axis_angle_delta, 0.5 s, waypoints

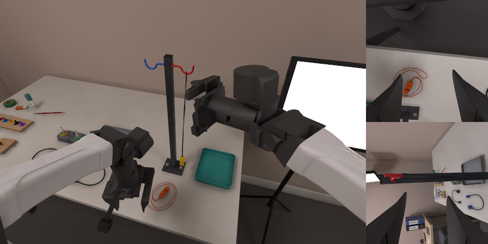R 462 6 427, 60 76 -24, -18 -17 -97, 60. L 268 180 147, 3 1 -100, -2 100 1, 75. Head 5 42. Camera 37 7 713, 74 6 -68, 8 -100 0

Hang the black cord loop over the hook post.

right position: -3.5 -3.6 -0.8; rotation: -0.69 0.72 0.00 17.7; gripper: 6.0
left position: 0.0 -0.1 0.0; rotation: -0.99 -0.14 -0.02 0.7
